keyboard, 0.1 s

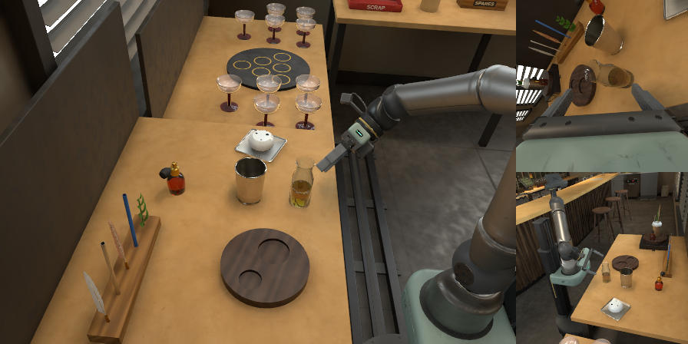R 187 666 767, -71 63 -33, 25 65 72, 110. Base. Camera 1653, 3 67 74, 100 -4 0

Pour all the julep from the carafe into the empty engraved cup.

> d1 f2 w1 i3 q2 j3
